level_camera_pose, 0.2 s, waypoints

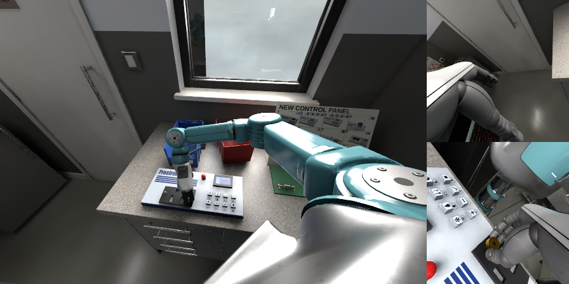R -90 509 281, 0 100 1, 14 1 -99, 18, tips 14 30 124, 23 63 124, 6 63 124. L -485 213 29, 0 100 0, 60 0 -80, 96, tips 15 12 123, 21 -106 124, 4 -106 125. Base. Head -37 41. Camera 565, 0 66 75, 100 0 0
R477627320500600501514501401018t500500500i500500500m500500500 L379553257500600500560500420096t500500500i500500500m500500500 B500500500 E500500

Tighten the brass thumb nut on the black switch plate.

R478627320500600501427501432003t502510497i499496499m500496498 E502499
